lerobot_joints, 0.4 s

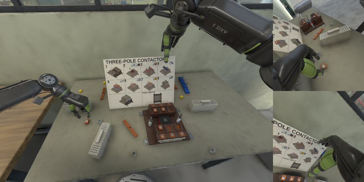R joints 108 23 -79 80 -108 90 -125, 581 -81 325, 0 0 -100, 100 0 0, 96, tips 15 -12 123, 21 106 124, 4 106 125, -13 107 122, -28 104 102. L joints 75 75 -85 98 124 -74 -62, 372 315 64, -23 -4 -97, -15 99 0, 19, tips 15 -23 125, 15 -71 126, 6 -43 74, -10 -40 66, -21 -39 60. Torso joints 412. Base. Camera 105 9 535, 72 7 -70, 9 -100 0
{"right_j1.pos": 107.7, "right_j2.pos": 23.2, "right_j3.pos": -78.6, "right_j4.pos": 80.0, "right_j5.pos": -108.0, "right_j6.pos": 90.3, "right_j7.pos": -125.0, "right_grip.pos": 100, "right_thumb_x.pos": 14.9, "right_thumb_y.pos": -12.0, "right_thumb_z.pos": 123.1, "right_index_x.pos": 21.1, "right_index_y.pos": 105.6, "right_index_z.pos": 124.2, "right_middle_x.pos": 3.9, "right_middle_y.pos": 106.3, "right_middle_z.pos": 125.3, "right_ring_x.pos": -12.6, "right_ring_y.pos": 106.7, "right_ring_z.pos": 121.6, "right_little_x.pos": -28.2, "right_little_y.pos": 104.4, "right_little_z.pos": 102.2, "left_j1.pos": 75.1, "left_j2.pos": 75.2, "left_j3.pos": -84.5, "left_j4.pos": 97.8, "left_j5.pos": 124.4, "left_j6.pos": -74.2, "left_j7.pos": -62.4, "left_grip.pos": 20, "left_thumb_x.pos": 14.6, "left_thumb_y.pos": -23.2, "left_thumb_z.pos": 124.7, "left_index_x.pos": 14.9, "left_index_y.pos": -71.2, "left_index_z.pos": 125.7, "left_middle_x.pos": 6.4, "left_middle_y.pos": -43.4, "left_middle_z.pos": 74.0, "left_ring_x.pos": -10.1, "left_ring_y.pos": -40.1, "left_ring_z.pos": 66.0, "left_little_x.pos": -21.1, "left_little_y.pos": -38.7, "left_little_z.pos": 59.9, "t1.pos": 412.1, "forward.pos": 0.0, "left.pos": 0.0, "turn_left.pos": 0.0}

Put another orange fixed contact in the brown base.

{"right_j1.pos": 107.7, "right_j2.pos": 23.2, "right_j3.pos": -78.6, "right_j4.pos": 80.0, "right_j5.pos": -108.0, "right_j6.pos": 90.3, "right_j7.pos": -125.0, "right_grip.pos": 100, "right_thumb_x.pos": 14.9, "right_thumb_y.pos": -12.0, "right_thumb_z.pos": 123.1, "right_index_x.pos": 21.1, "right_index_y.pos": 105.6, "right_index_z.pos": 124.3, "right_middle_x.pos": 3.9, "right_middle_y.pos": 106.3, "right_middle_z.pos": 125.3, "right_ring_x.pos": -12.6, "right_ring_y.pos": 106.7, "right_ring_z.pos": 121.6, "right_little_x.pos": -28.2, "right_little_y.pos": 104.3, "right_little_z.pos": 102.2, "left_j1.pos": 71.8, "left_j2.pos": 73.9, "left_j3.pos": -85.4, "left_j4.pos": 96.1, "left_j5.pos": 123.8, "left_j6.pos": -71.6, "left_j7.pos": -65.5, "left_grip.pos": 15, "left_thumb_x.pos": 14.6, "left_thumb_y.pos": -24.3, "left_thumb_z.pos": 124.7, "left_index_x.pos": 14.9, "left_index_y.pos": -68.8, "left_index_z.pos": 125.8, "left_middle_x.pos": 6.4, "left_middle_y.pos": -43.4, "left_middle_z.pos": 75.0, "left_ring_x.pos": -10.2, "left_ring_y.pos": -40.2, "left_ring_z.pos": 65.3, "left_little_x.pos": -21.1, "left_little_y.pos": -38.7, "left_little_z.pos": 58.9, "t1.pos": 412.1, "forward.pos": 0.0, "left.pos": 0.0, "turn_left.pos": 0.0}
